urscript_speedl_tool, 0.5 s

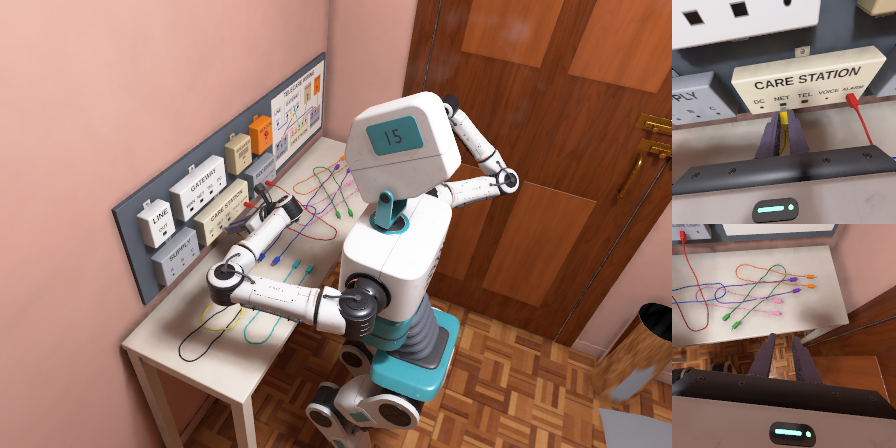R 292 887 1420, -38 87 33, 65 0 76, 31. L -265 991 1090, -72 62 33, 41 0 91, 14. Base. Camera 1117, 4 66 75, 100 -6 0

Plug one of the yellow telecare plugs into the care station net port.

speedl(in_tool([0.000, 0.000, 0.000, 0.00, 0.00, 0.00]), a=5) # right
rq_move(194) # right
speedl(in_tool([0.013, 0.001, 0.019, 0.00, 0.00, 0.00]), a=5) # left
rq_move(255) # left
set_base([0.000, 0.000, 0.000])
